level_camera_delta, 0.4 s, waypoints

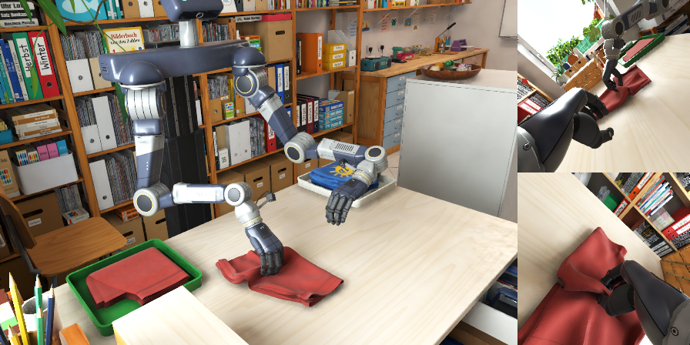R 4 700 961, 0 100 -1, 66 -1 -75, 3, tips 16 40 122, 22 58 125, 5 58 125, -13 56 123, -28 55 109. L 207 615 1080, -28 93 -25, 70 37 61, 27, tips 15 -26 124, 21 -67 125, 4 -68 125, -13 -68 122, -27 -70 109. Base. Camera 717, -2 38 92, 100 5 0

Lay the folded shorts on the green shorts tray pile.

R500498502501500500497t503526488i498483493m500490496r500497499l501499500 L500500500500500500499t500501500m499500500r500500500l500500500 B500500500
